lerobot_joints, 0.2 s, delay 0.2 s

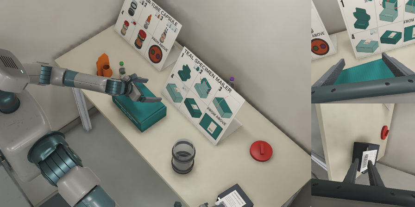R joints 16 68 -67 92 -37 -33 30, 550 -556 864, 81 -12 -57, 57 -8 82, 30. L joints 32 24 -60 91 0 -55 56, 715 94 912, 75 -14 -64, -18 -98 0, 124. Torso joints 929. Base. Camera -74 -898 2697, 35 43 -83, 76 -64 -1
{"right_j1.pos": 15.6, "right_j2.pos": 67.8, "right_j3.pos": -67.4, "right_j4.pos": 92.4, "right_j5.pos": -36.6, "right_j6.pos": -32.9, "right_j7.pos": 30.1, "right_grip.pos": 23, "left_j1.pos": 32.0, "left_j2.pos": 23.9, "left_j3.pos": -59.8, "left_j4.pos": 91.0, "left_j5.pos": -0.5, "left_j6.pos": -54.7, "left_j7.pos": 56.0, "left_grip.pos": 97, "t1.pos": 929.1, "forward.pos": 0.0, "left.pos": 0.0, "turn_left.pos": 0.0}

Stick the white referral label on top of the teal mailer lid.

{"right_j1.pos": 17.8, "right_j2.pos": 67.7, "right_j3.pos": -67.7, "right_j4.pos": 91.8, "right_j5.pos": -33.7, "right_j6.pos": -31.8, "right_j7.pos": 27.6, "right_grip.pos": 23, "left_j1.pos": 31.9, "left_j2.pos": 23.9, "left_j3.pos": -59.8, "left_j4.pos": 91.0, "left_j5.pos": -0.5, "left_j6.pos": -54.7, "left_j7.pos": 56.0, "left_grip.pos": 97, "t1.pos": 929.0, "forward.pos": -0.1, "left.pos": 0.0, "turn_left.pos": 0.0}
